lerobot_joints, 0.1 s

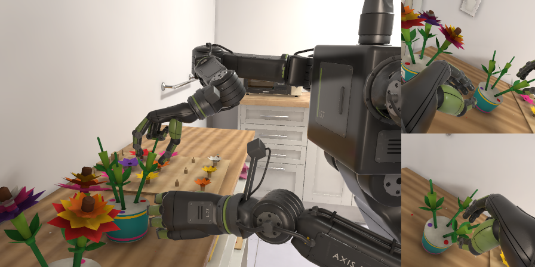R joints 95 23 -99 121 -145 94 -66, 490 -21 178, 35 11 -93, 92 -21 32, 37, tips 15 21 125, 24 73 126, 6 73 125, -10 40 63, -22 40 57. L joints -4 45 -12 127 43 -28 69, 448 142 130, 30 -87 -40, -95 -25 -16, 11, tips 15 -34 124, 21 -60 125, 4 -60 125, -12 -60 122, -28 -62 109. Torso joints 465. Base. Camera 442 786 419, -7 -97 -23, -100 7 1
{"right_j1.pos": 94.9, "right_j2.pos": 23.1, "right_j3.pos": -98.8, "right_j4.pos": 120.9, "right_j5.pos": -145.0, "right_j6.pos": 93.9, "right_j7.pos": -65.7, "right_grip.pos": 38, "right_thumb_x.pos": 15.1, "right_thumb_y.pos": 21.0, "right_thumb_z.pos": 124.6, "right_index_x.pos": 23.9, "right_index_y.pos": 72.6, "right_index_z.pos": 125.6, "right_middle_x.pos": 6.2, "right_middle_y.pos": 73.0, "right_middle_z.pos": 125.4, "right_ring_x.pos": -10.0, "right_ring_y.pos": 39.9, "right_ring_z.pos": 62.6, "right_little_x.pos": -21.8, "right_little_y.pos": 39.8, "right_little_z.pos": 57.2, "left_j1.pos": -3.6, "left_j2.pos": 44.8, "left_j3.pos": -12.0, "left_j4.pos": 127.3, "left_j5.pos": 43.1, "left_j6.pos": -27.9, "left_j7.pos": 68.9, "left_grip.pos": 12, "left_thumb_x.pos": 14.7, "left_thumb_y.pos": -33.6, "left_thumb_z.pos": 124.3, "left_index_x.pos": 21.0, "left_index_y.pos": -59.5, "left_index_z.pos": 125.4, "left_middle_x.pos": 4.1, "left_middle_y.pos": -59.8, "left_middle_z.pos": 124.9, "left_ring_x.pos": -12.5, "left_ring_y.pos": -60.1, "left_ring_z.pos": 121.8, "left_little_x.pos": -27.8, "left_little_y.pos": -62.1, "left_little_z.pos": 109.3, "t1.pos": 465.5, "forward.pos": 0.0, "left.pos": 0.0, "turn_left.pos": 0.0}

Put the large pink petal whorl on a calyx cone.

{"right_j1.pos": 95.8, "right_j2.pos": 23.4, "right_j3.pos": -97.9, "right_j4.pos": 121.7, "right_j5.pos": -143.7, "right_j6.pos": 94.5, "right_j7.pos": -66.0, "right_grip.pos": 38, "right_thumb_x.pos": 15.3, "right_thumb_y.pos": 21.1, "right_thumb_z.pos": 124.6, "right_index_x.pos": 23.9, "right_index_y.pos": 72.7, "right_index_z.pos": 125.6, "right_middle_x.pos": 6.1, "right_middle_y.pos": 73.8, "right_middle_z.pos": 125.4, "right_ring_x.pos": -10.0, "right_ring_y.pos": 39.9, "right_ring_z.pos": 64.6, "right_little_x.pos": -20.9, "right_little_y.pos": 38.8, "right_little_z.pos": 59.6, "left_j1.pos": -3.7, "left_j2.pos": 44.8, "left_j3.pos": -12.0, "left_j4.pos": 127.3, "left_j5.pos": 43.1, "left_j6.pos": -27.9, "left_j7.pos": 68.9, "left_grip.pos": 11, "left_thumb_x.pos": 14.7, "left_thumb_y.pos": -33.7, "left_thumb_z.pos": 124.3, "left_index_x.pos": 21.0, "left_index_y.pos": -59.2, "left_index_z.pos": 125.7, "left_middle_x.pos": 4.1, "left_middle_y.pos": -59.9, "left_middle_z.pos": 124.9, "left_ring_x.pos": -12.5, "left_ring_y.pos": -60.1, "left_ring_z.pos": 121.8, "left_little_x.pos": -27.8, "left_little_y.pos": -62.1, "left_little_z.pos": 109.3, "t1.pos": 465.5, "forward.pos": -0.1, "left.pos": -0.1, "turn_left.pos": 0.0}
